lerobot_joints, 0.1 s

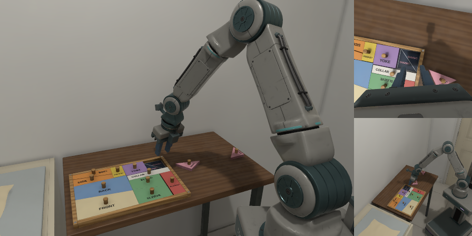R joints 66 30 18 114 -26 19 21, 392 -417 85, 22 -26 -94, -76 -65 0, 36. Torso joints 507. Base. Camera 340 449 554, 0 -93 -36, -100 -1 2
{"j1.pos": 66.4, "j2.pos": 30.1, "j3.pos": 18.0, "j4.pos": 114.0, "j5.pos": -25.8, "j6.pos": 18.8, "j7.pos": 20.7, "grip.pos": 32, "t1.pos": 507.0, "forward.pos": 0.0, "left.pos": 0.0, "turn_left.pos": 0.0}

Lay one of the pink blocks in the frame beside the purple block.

{"j1.pos": 81.9, "j2.pos": 29.9, "j3.pos": 27.3, "j4.pos": 118.0, "j5.pos": -27.8, "j6.pos": 17.8, "j7.pos": 9.4, "grip.pos": 32, "t1.pos": 507.4, "forward.pos": 0.0, "left.pos": 0.0, "turn_left.pos": 0.0}
